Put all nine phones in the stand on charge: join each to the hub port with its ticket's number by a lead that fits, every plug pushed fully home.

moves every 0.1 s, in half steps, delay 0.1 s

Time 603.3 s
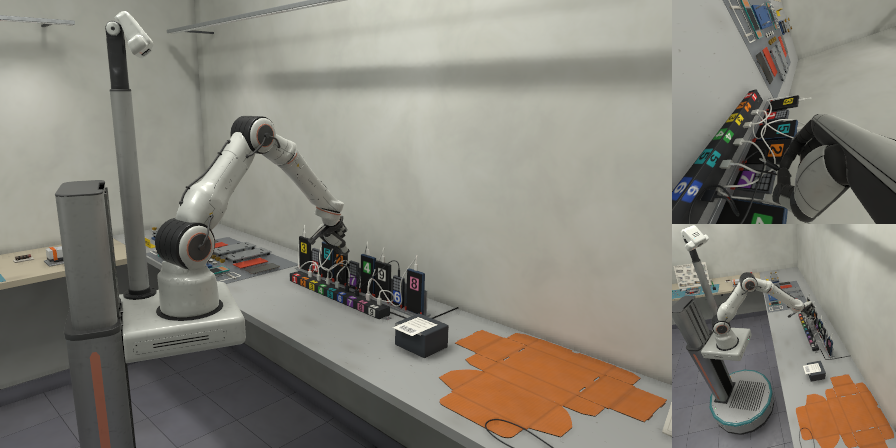C514 R506645740552578534449497586000t524556655i527574657m509564589r486561580l468560572e442527630

R552488536503494469500
R539504528503496479500
R523512515502500489500
R509512507
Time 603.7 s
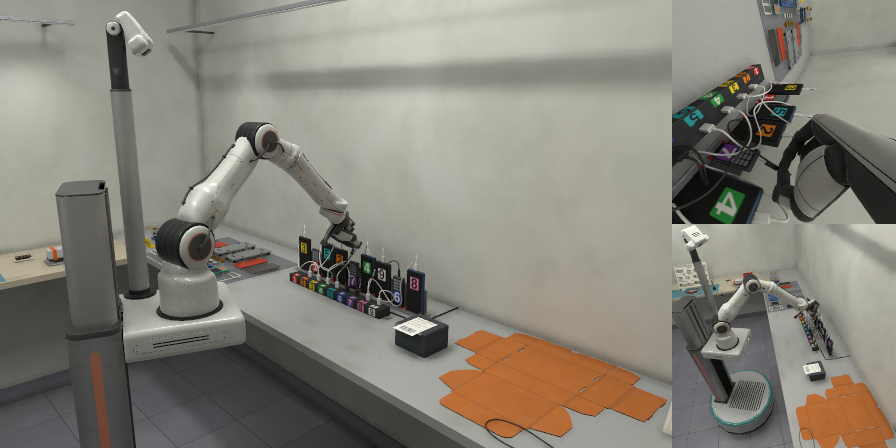C514 R517643748565566537446506584000t525556655i528574657m509564589r486561580l468560572e444531634

R502508502t501508496i501492495
R500504500t500505497i500495497m500500499r500501499
R500500498t500505498
Rm500500501r500500501l501499501
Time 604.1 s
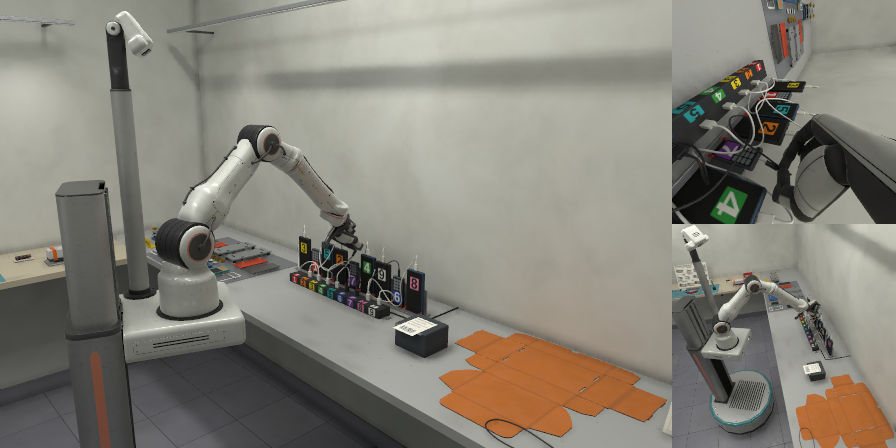C514 R518645749566565537446507584000t525556655i527574657m509564589r486561579l468560572e445533635

hold
hold
hold
R500502502501498496500
R501506506501496492500
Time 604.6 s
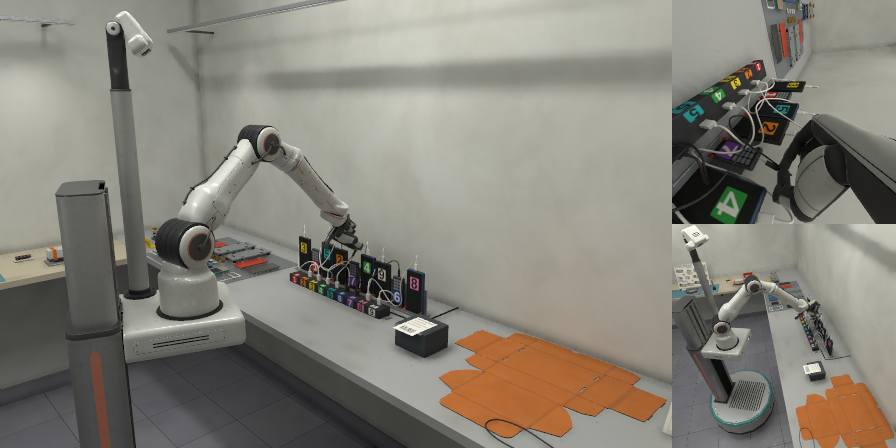C514 R518645749566565537446506584000t524556655i527574657m509564590r486561580l469559573e445533635

R502508510500496490500
R502504510500498490500
R503504508
R504504510
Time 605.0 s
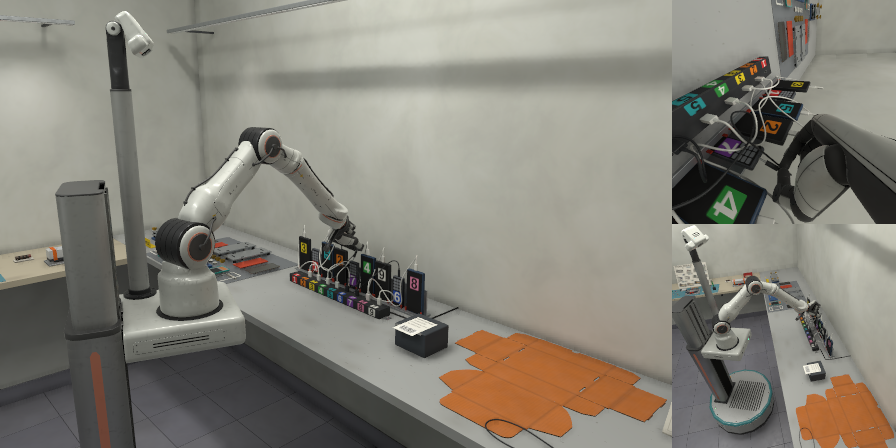C514 R519647751569561539445510583000t524556655i527574657m509564590r486561580l469559573e445535637

R504504510
R503504508
R503502504
R502500502
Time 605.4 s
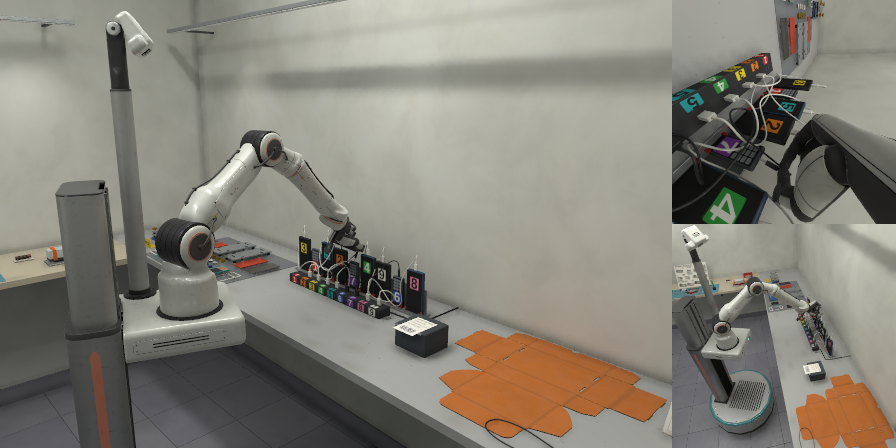C514 R520648753570560539445510583000t524556655i527574657m509564590r486561580l469559573e446537639

R500498502
R498498502502498498500
R494498499507498493500t501504498i501496498m500499501l501500501
R491498493512500488500m500499502r500499501
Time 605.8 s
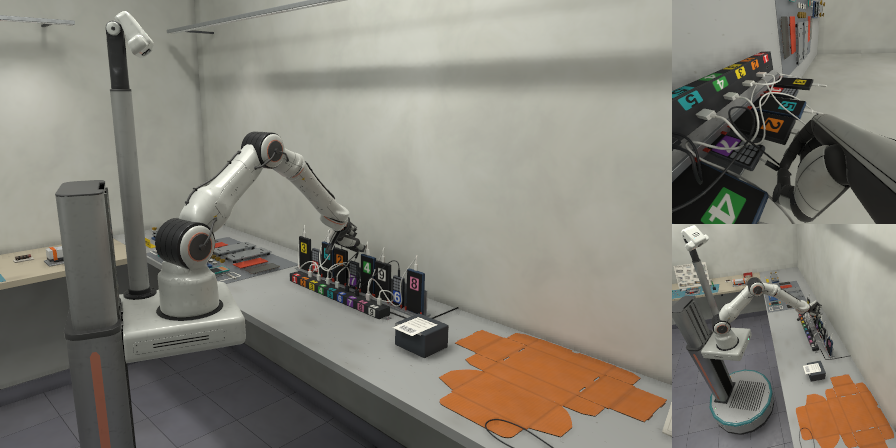C514 R521649754570560540444510582000t524556655i527574657m509564590r486561580l469559573e447538639

R488498490516500483500t501505497m500499503r500499502l501499502
R488498488521500478500t501506497i501495497
R489500483523500476500i501494497
R489502481524500474500t501507496i501494496
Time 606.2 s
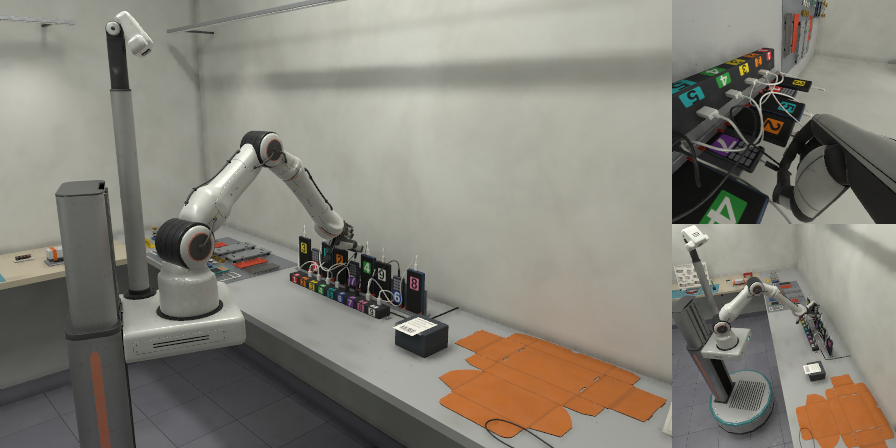C514 R519648753575547547445506583000t525556655i527574657m509563593r486560582l469558575e446538639

R489502481524498474500t501508496i501493496
R491504483521500477500m500500499
R492504487515500481500t501509495i501492495r500500499l500501499
R490504489513500482500t501510495m500501498r500501498
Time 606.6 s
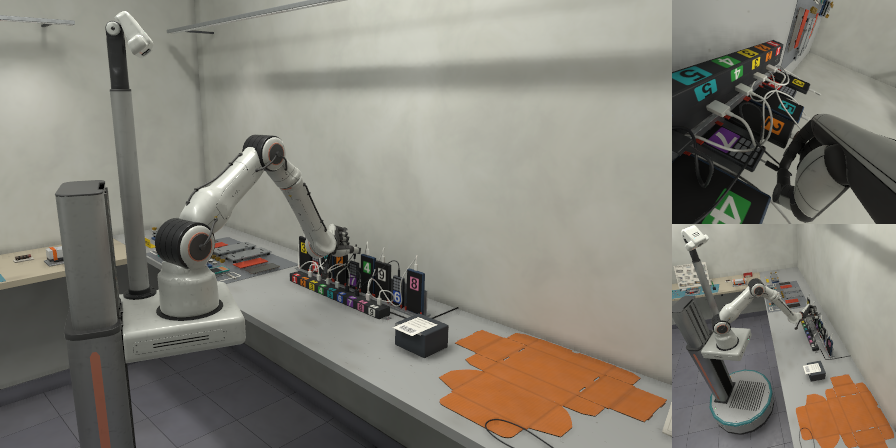C514 R517647751581525553445502583000t525556655i527574657m509563593r486560583l469558575e447541641

R492504489514500484500
R495504493508500489500i502491495m500501498r499501498l501500499
hold
hold
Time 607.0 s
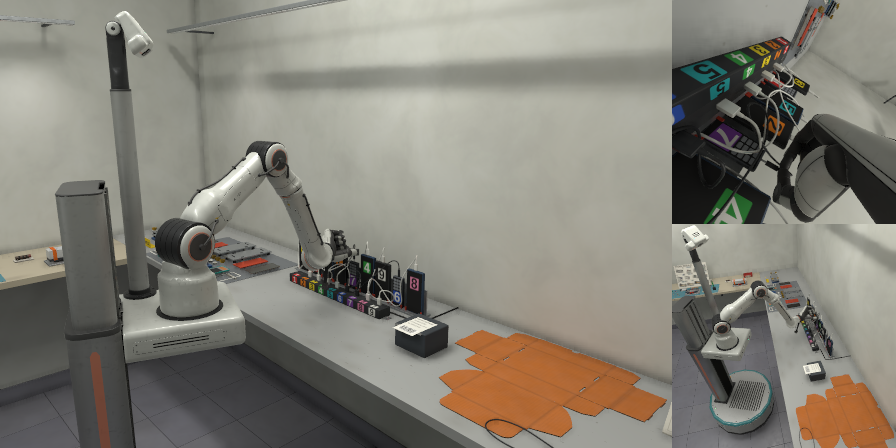C514 R516647749583511555445501583000t524556655i527574657m510564591r486561581l469559574e449546644

hold
R499506496501500506500m500500499l500501499
R499510496500500512500
R499516496
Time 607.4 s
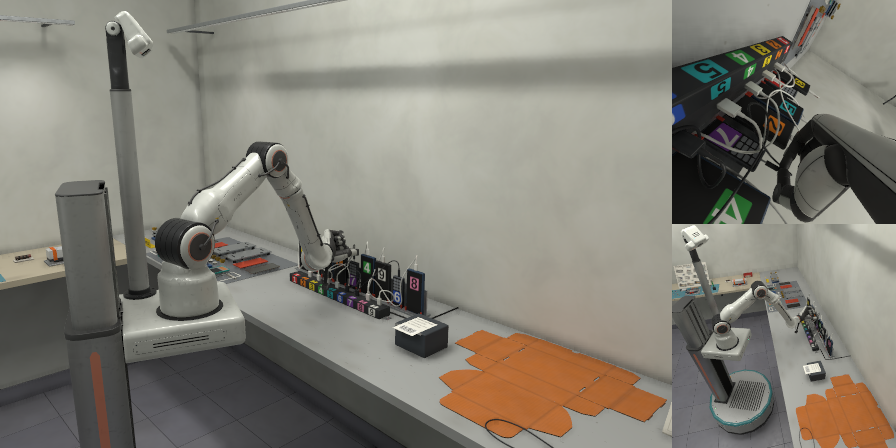C514 R516647750583512555445500583000t524556655i527574657m510564590r485561580l469559573e449546644

R499516496t501509495i501492495r500500499
R497520494t502510495
R499522496i502491495
R499526496
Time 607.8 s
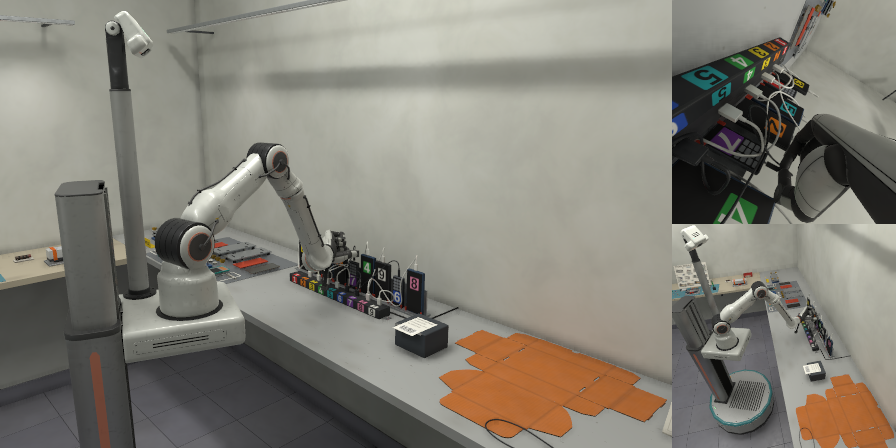C514 R516649749582514555445498583000t522556655i527574657m510564589r485561579l468560572e450547644

R499530496498502502500
R500532498
R498536498
hold
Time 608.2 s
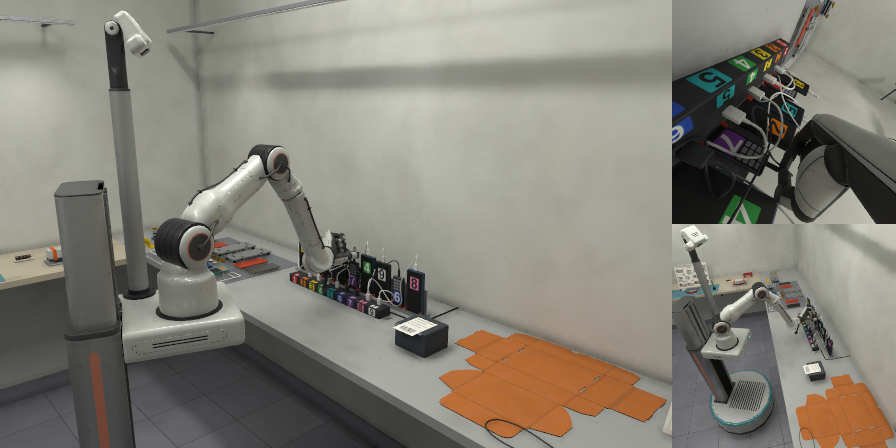C514 R516650749582514556444497583000t522556655i527573657m510564589r485561579l468560572e450548645

hold
R499526496
R499516496
R497506496
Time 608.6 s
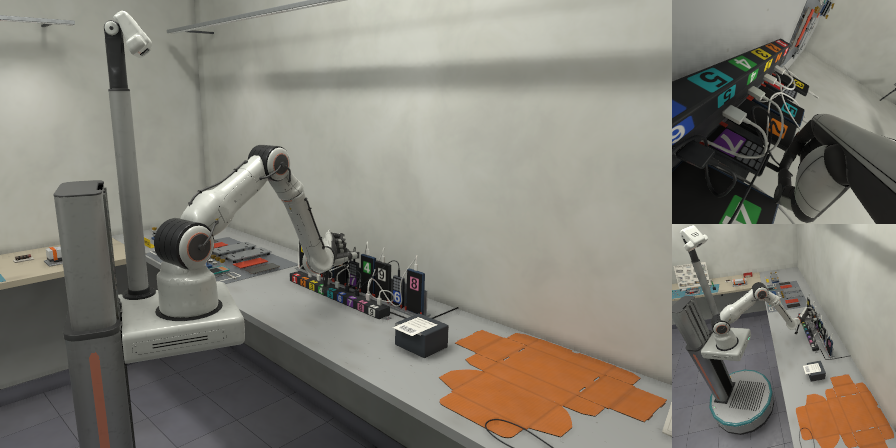C514 R516650749582514556444497583000t522556655i527573657m510564589r485561579l468560572e451548644

R497496496
R498496498
R498496498t503511494i502490493
hold
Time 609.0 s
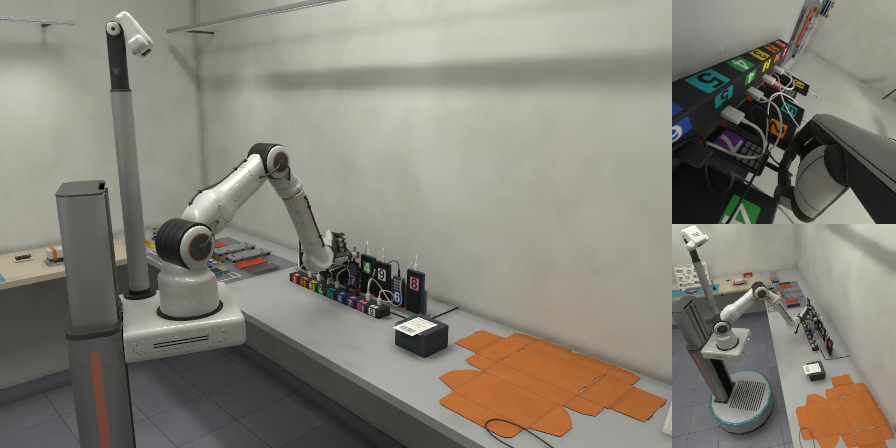C514 R516650749582516555444498583000t523556656i527573658m510564589r485561579l468560572e450547644

hold
Ri501490494
Rt502507495i501495495m500499504r500499502l501499502
Rt501500498i499504498m499497510r500498505l502497507
Rt502494499i499510499m499498512r500497512l502495509
Rt501493499i498510499m500500507r500498507l501498509
